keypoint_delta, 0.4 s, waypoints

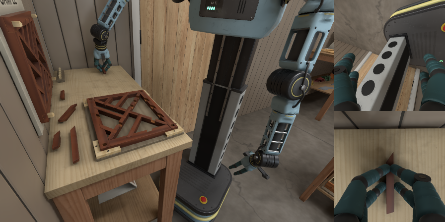R -376 324 998, -18 93 33, 88 0 48, 0, tips 19 -6 132, 19 8 132, -19 16 131, -19 -13 132. L 440 657 588, 6 80 60, -80 39 -45, 112, tips 19 66 131, 19 -66 131, -19 -66 131, -19 66 131. Base. Camera 1220, 3 52 85, 100 -6 0

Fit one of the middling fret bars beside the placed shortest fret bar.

R500486500t500504498i500496497m500494498r500507498 L500500500t500500500r500500500 B500500500
